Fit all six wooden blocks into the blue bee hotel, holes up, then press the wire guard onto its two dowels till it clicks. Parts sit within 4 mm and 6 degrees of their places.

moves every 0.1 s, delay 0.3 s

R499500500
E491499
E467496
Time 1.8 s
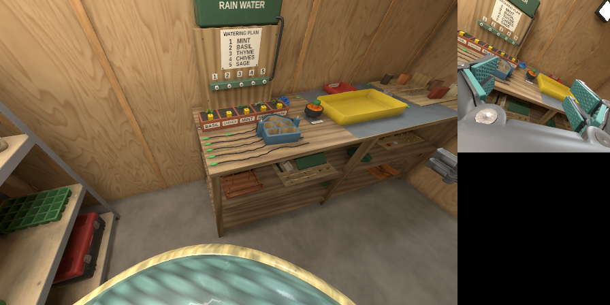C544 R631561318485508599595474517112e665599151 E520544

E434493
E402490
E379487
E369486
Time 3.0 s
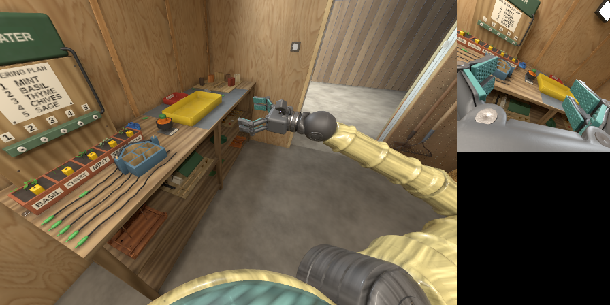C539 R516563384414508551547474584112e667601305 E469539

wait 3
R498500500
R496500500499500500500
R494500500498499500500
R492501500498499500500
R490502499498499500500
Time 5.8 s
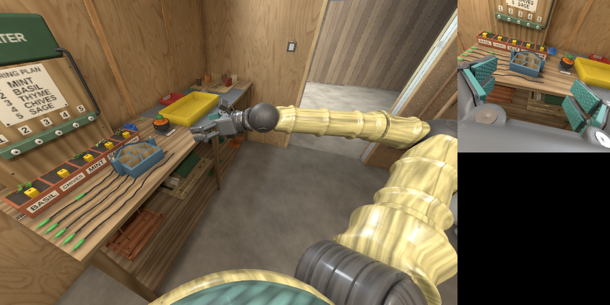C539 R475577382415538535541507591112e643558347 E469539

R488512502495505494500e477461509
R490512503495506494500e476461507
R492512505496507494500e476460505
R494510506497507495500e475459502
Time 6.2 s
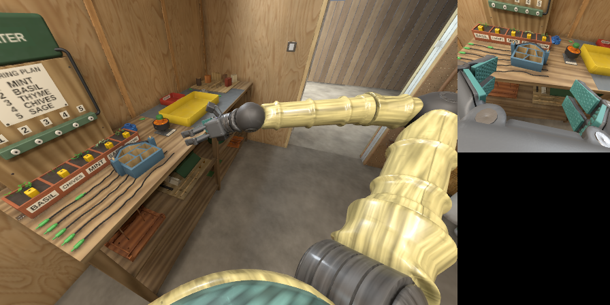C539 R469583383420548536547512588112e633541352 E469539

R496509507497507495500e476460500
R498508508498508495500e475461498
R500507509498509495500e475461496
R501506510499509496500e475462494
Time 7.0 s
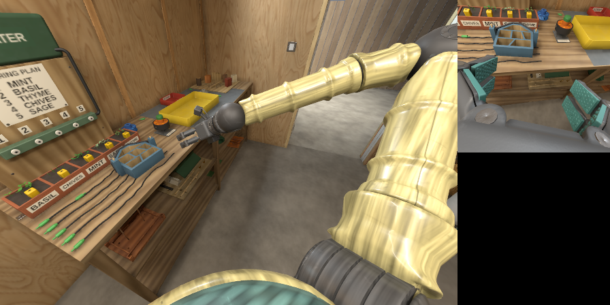C539 R466591390437561548567511573112e613508351 E469539

R508498512502509497500e478469487
R508497512502508498500e479471486
R509495512502508499500e480473485
R509495512502508499500e481476486
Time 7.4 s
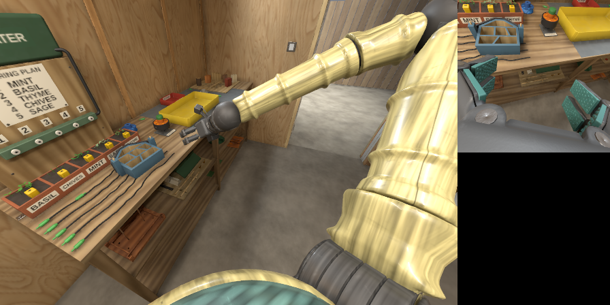C539 R469591395446563556576508565112e606498347 E469539

R509494512502508499500e482478487
R509494511503507499500e483480487
R508493510503506499500e484482487
R508493509502505499500e486484488
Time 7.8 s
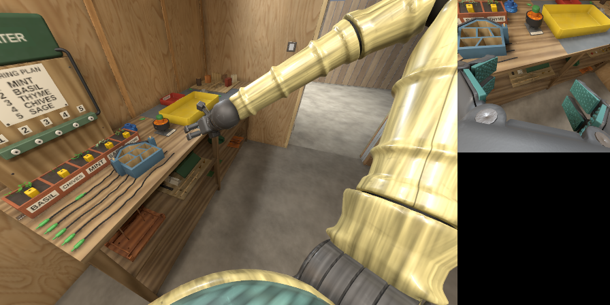C539 R473589401455562564584504554112e596485340 E469539

R507494508502505499500e488486489
R506494506502505500500e489488490
R506495505502504500500e491490491
R505495505502503500500e492491493
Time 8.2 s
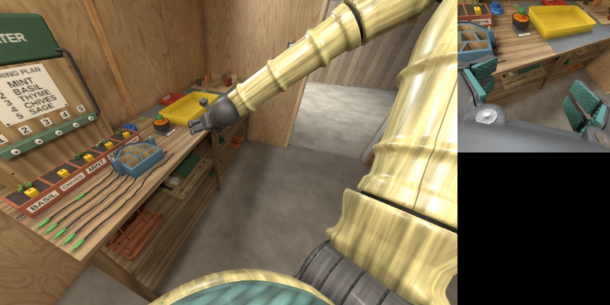C539 R477586405461560570588502548112e591479336 E469539

R504496504501503500500e494494495
R502497503e495496496
Re497497497
hold
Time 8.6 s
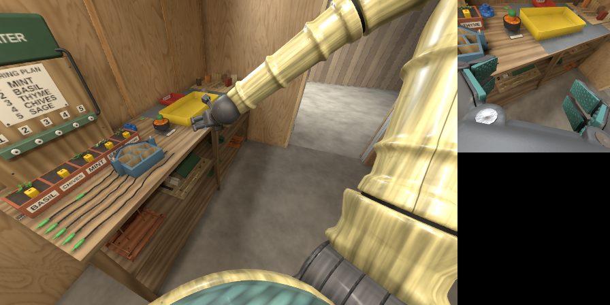C539 R480584408465558574591501542112e587474332 E469539

hold
B501500499
B503500493
R500500500 B507500485
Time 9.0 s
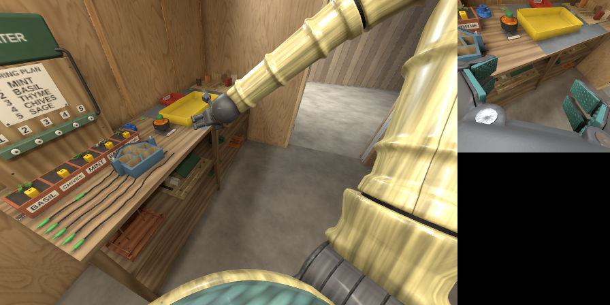C539 R480583409466558574591500541112e586473331 E469539

B511500477
R501500500 B515500470
R501500500 B519499462
B522499454
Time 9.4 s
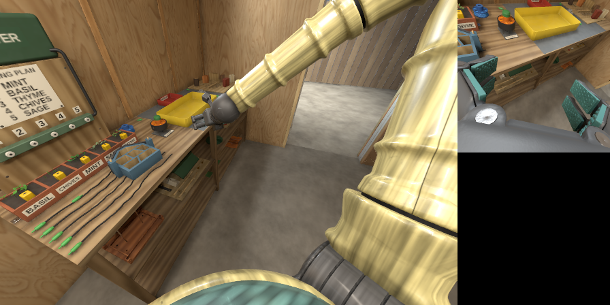C539 R480583409466558574591500541112e587473331 E469539

B525499449
R500500500 B529498443
R500500500 B532498436
R501500500501501500500 B534498432
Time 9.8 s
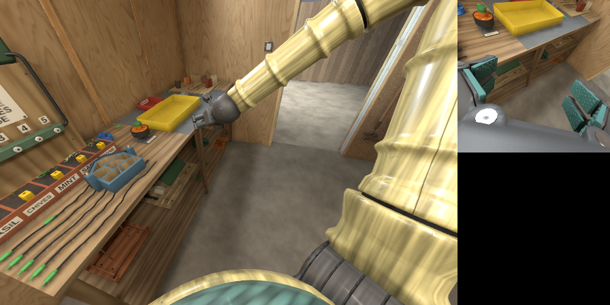C539 R481583409466558574591500541112e587473331 E469539

R501500500 B535498428
R500500500500500500500 B537497424
B539497421
B540497420
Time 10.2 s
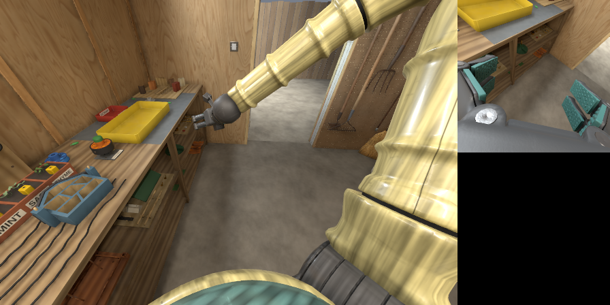C539 R481583408466557575591500541112e587474331 E469539

B541497419
B541497418
B540497418
B540497419
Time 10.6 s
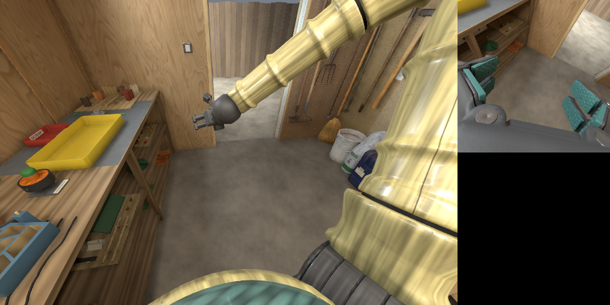C539 R481583409466557575591500541112e587474331 E469539

B539497421
B537497424
B536497428
B534497433
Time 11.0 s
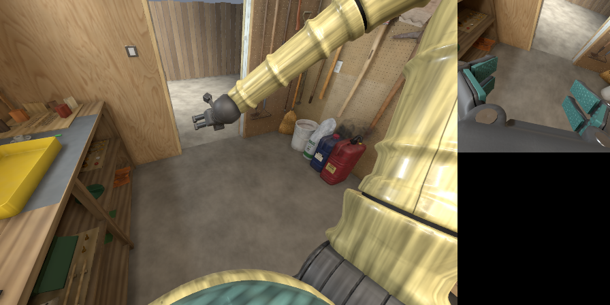C539 R481583409466557575591500541112e590474330 E469539

B531497439
B528498445
R499499499 B525498451
B522498456
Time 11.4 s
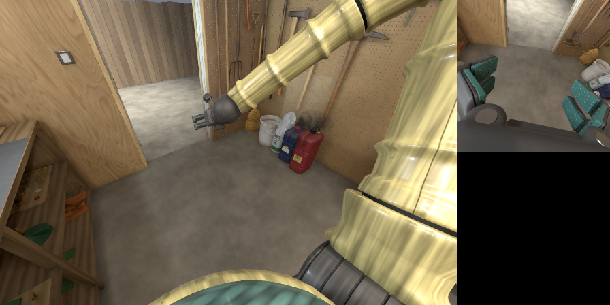C539 R481583409466557575591500541112e587474331 E469539

B518498464
B514499472
R499499499 B511499478
B507499484
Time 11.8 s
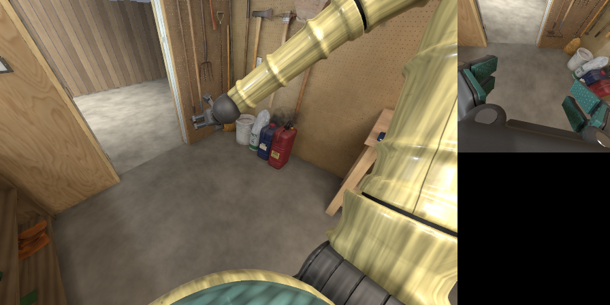C539 R481583409466557575591500541112e588474331 E469539

R498500499
B503499497
B509499498
B515499499
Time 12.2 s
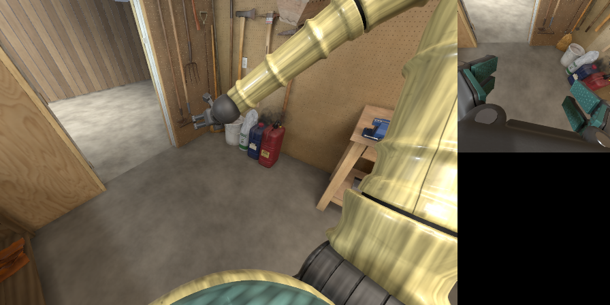C539 R481583409466557575591500541112e587474331 E469539

B522499502
B529499504
B535499506
B540500507
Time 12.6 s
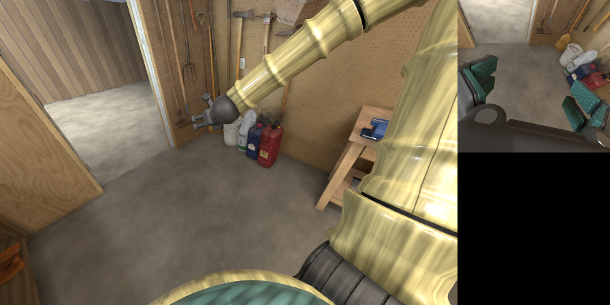C539 R480583409466557575591500541112e586474332 E469539

B546500508
R499500500 B552500507
B556501507
B560501507
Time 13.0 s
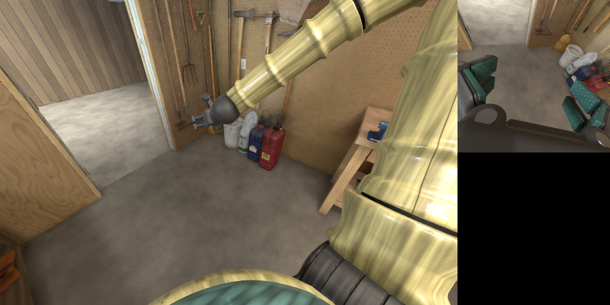C539 R480583409466557575591500541112e585474334 E469539

B564501504
B567501503
B570501504
B571501503
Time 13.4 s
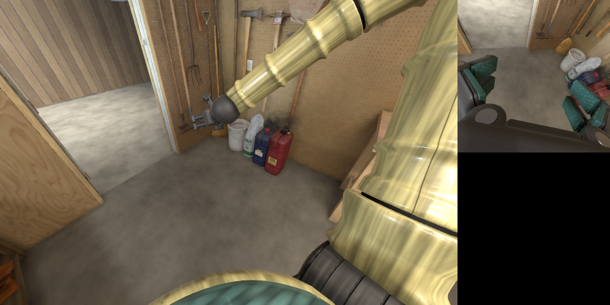C539 R480583408466557575591500541112e585474334 E469539

B572501502
B573501501
B573501500
B572501500
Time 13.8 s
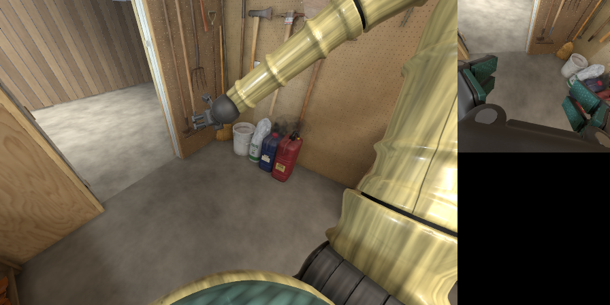C539 R480583408466557575591500541112e584474335 E469539

B571501499
B568501499
B565501498
B562501498
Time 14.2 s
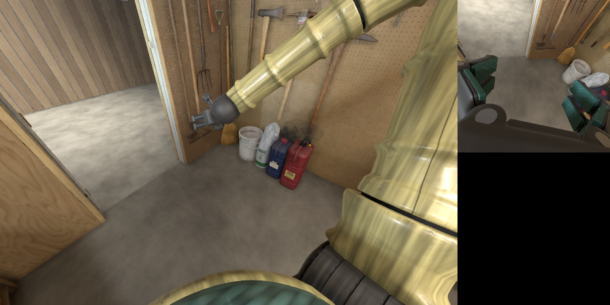C539 R480583408466557575591500541112e584474334 E469539

B559501498
B555501498
B549501497
B543500497
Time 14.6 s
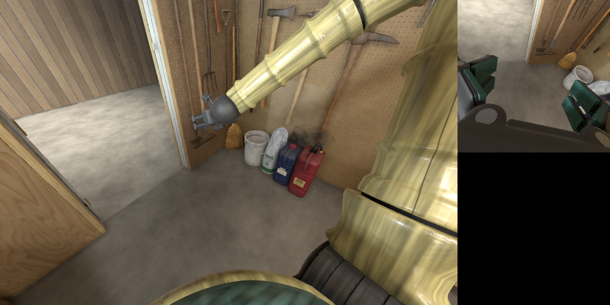C539 R480583408466557575591500541112e585474334 E469539

B538500498
B533501500
B526501500
B519500498
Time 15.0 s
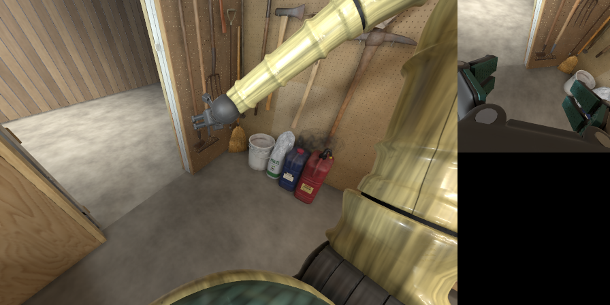C539 R480583408467557575591500541112e587473331 E469539

B512500498
B506500500
B503500504
B503501509
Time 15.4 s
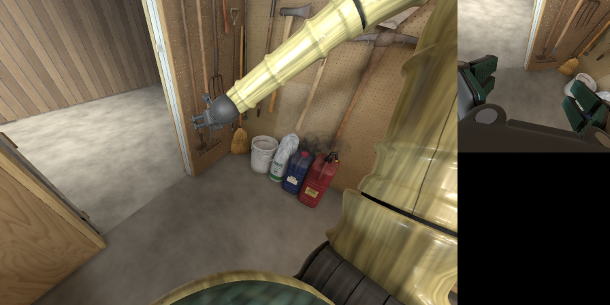C539 R480583408467557575591500541112e586473331 E469539

B506501514
B510501519
B513501524
R498500501 B516501529
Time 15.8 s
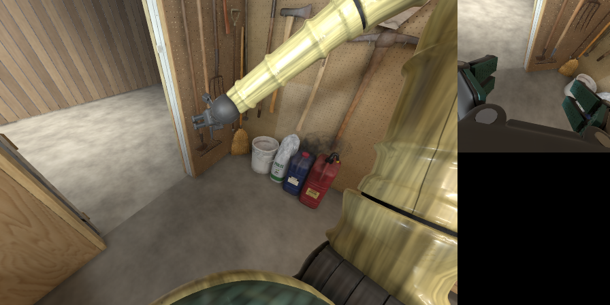C539 R480583408466557575591500541112e585474332 E469539

B519501533
R498500500 B522501538
B525501543
B528502548
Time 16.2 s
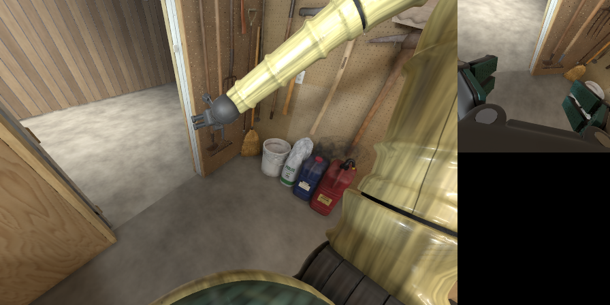C539 R480583409466557575591500541112e586474331 E469539

B530502552
R498500499 B533502555
R499500499500499500500 B535502560
B537502565
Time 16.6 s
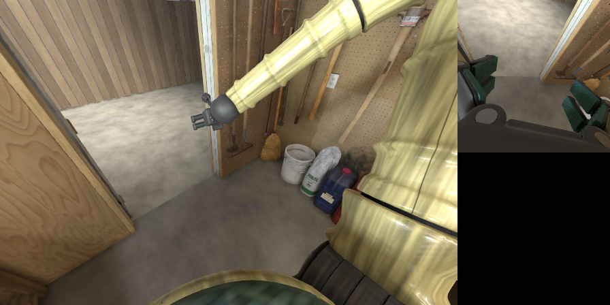C539 R480583409466557575591500541112e586474331 E469539

B539503569
R498499499 B541503573
B542503574
B543503576
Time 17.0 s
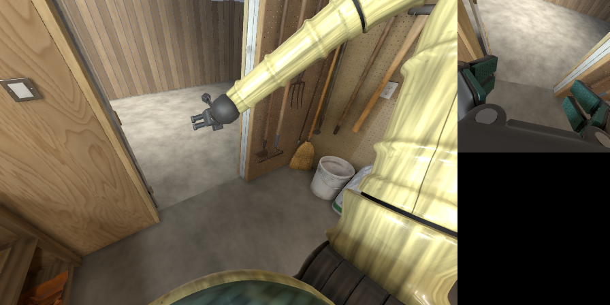C539 R480583408466557574591500542112e586474331 E469539

B544504579
B546504582
B546504581
B547504582
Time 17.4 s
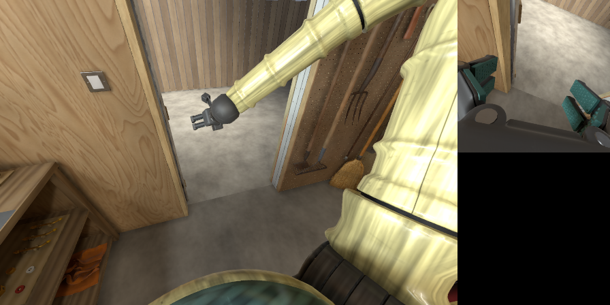C539 R479583408466557574591500542112e581474336 E469539

B547504583
B547504582
B547504582
B547504582
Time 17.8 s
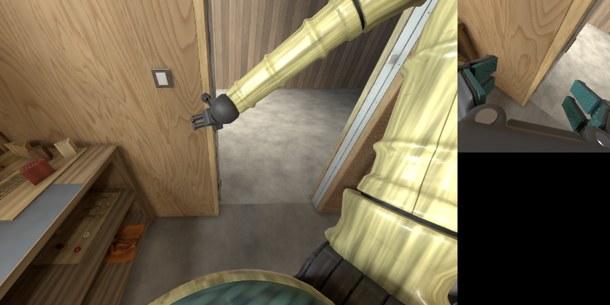C539 R479583408466557574591500542112e581474336 E469539

B546504581
B545504579
B544504576
B543504574
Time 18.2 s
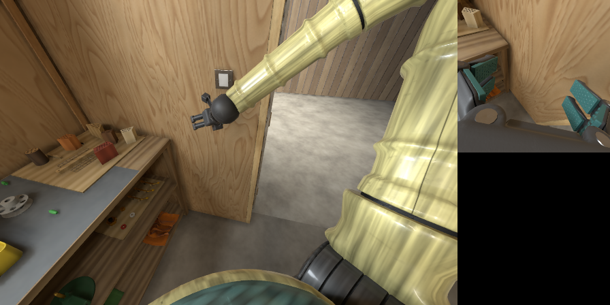C539 R479583408466557574591500542112e586474331 E469539

B541504571
B540503567
B538503563
B536503561
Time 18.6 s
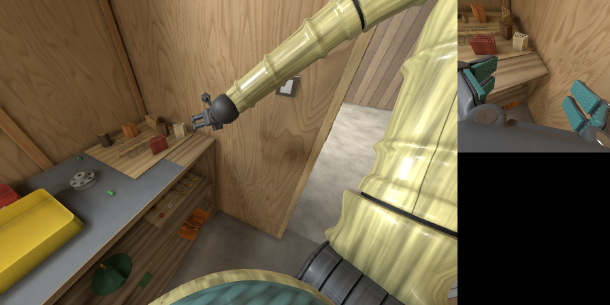C539 R480583408466557574591500542112e581473335 E469539

B534503557
R500499499 B532502552
B529502546
R501499499 B526502542
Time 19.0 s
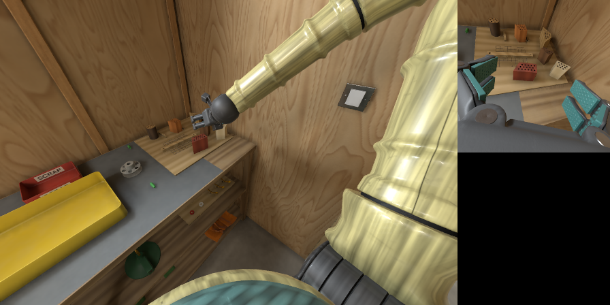C539 R480583408466557574591500542112e582473334 E469539

B524501538
B521501532
R501499499 B518501528
B516501524
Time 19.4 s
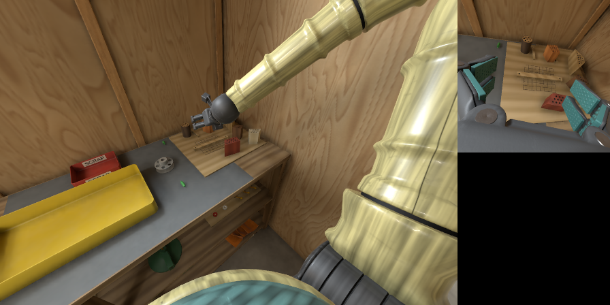C539 R480583408466557574591500542112e584474333 E469539

B513501520
R500500500 B509500515
R502500499 B506500510
B503500506
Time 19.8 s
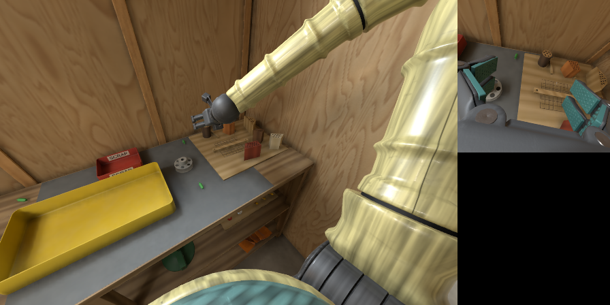C539 R480583408466557574591500542112e586474332 E469539

hold
hold
R500502511500500500469 B500500500
R500505524501501500500
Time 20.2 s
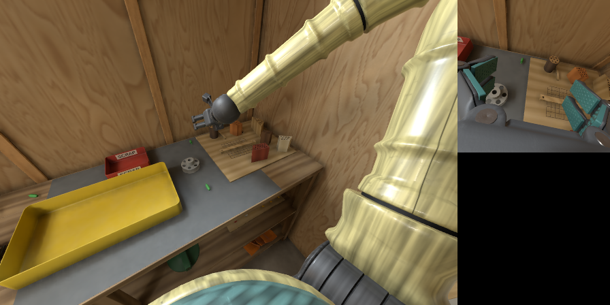C539 R480583408466557574591500542112e587474331 E469539

R500508538
R499509546501501501500
R499509549e492517525
R500509551502501500500e490516524
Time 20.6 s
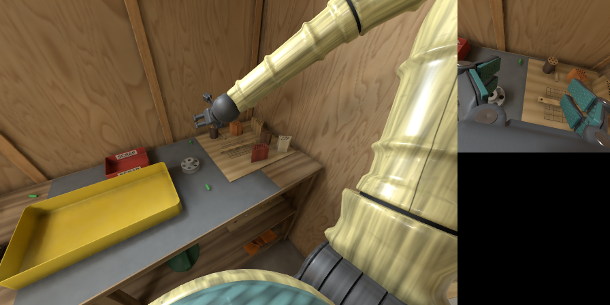C539 R480584414466557575591500541096e586476334 E469539

R500509553502501500500e490518525
R500510553502501501500e490520525
R500510553502501501500e489520525
R500511551
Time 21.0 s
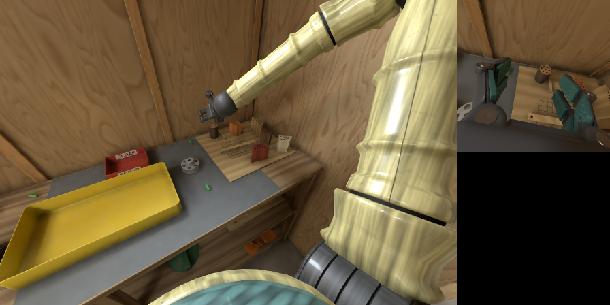C539 R480589437467556576592500540081e582484347 E469539

R500514546502501500500
R500519539
R500523525501501501500
R500523511
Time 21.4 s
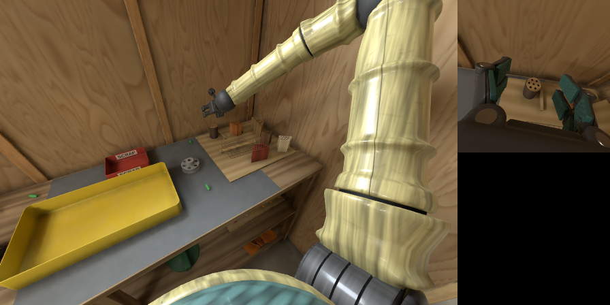C539 R480594460468554578592500539081e576493358 E469539

R500514502
hold
R499499499
hold
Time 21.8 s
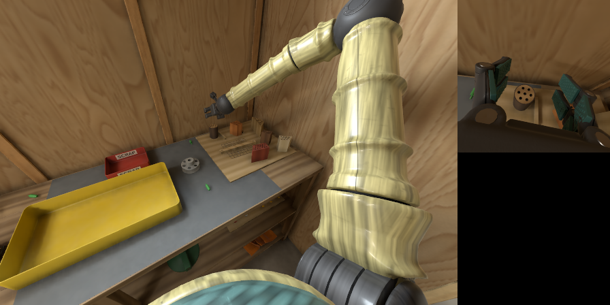C539 R480604469468553578593500538081e576502365 E469539

R500502500
R498510504
R495519508e490513511
R493527511500500499500e487518515
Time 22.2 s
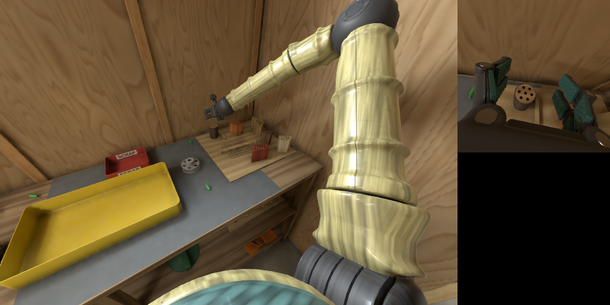C539 R480604470468553579593500538081e576503365 E469539

R492530511
R495527507
R499524502500500500488
R500519500
